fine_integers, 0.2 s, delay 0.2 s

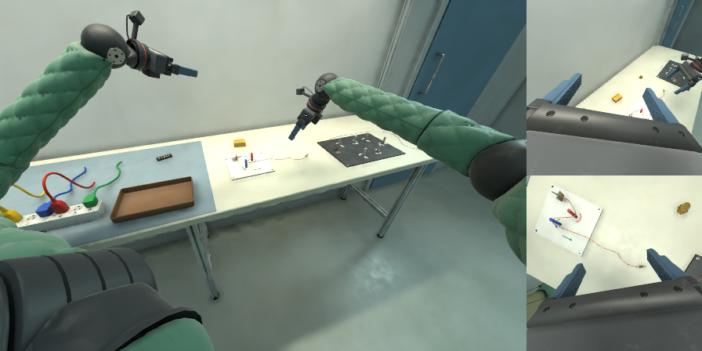R 857 363 147, -1 44 -90, 100 4 0, 110. L 582 676 396, 95 6 -31, -1 -98 -22, 110. Camera 132 56 495, 67 44 -60, 55 -83 0
85702,36272,14682,-19288,-20037,-4512,10986,58161,67592,39614,-23988,2016,-17362,11000

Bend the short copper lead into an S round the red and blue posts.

85586,36234,14878,-19342,-19998,-4472,10986,58202,67685,39605,-23999,2011,-17358,11000
